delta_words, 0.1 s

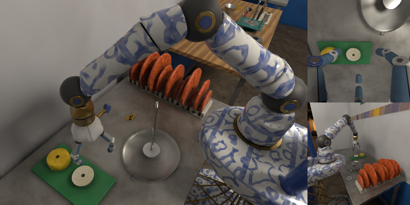R -160 586 356, 1 100 0, 48 -1 -87, 93, tips 0 -55 146, 47 27 147, -47 27 147. Base. Camera 767, 5 71 70, 100 -7 0

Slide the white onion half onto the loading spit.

R left 31 down 49 near 21 ccw 4 open 1t500500500i500500500m500500500 B500500500
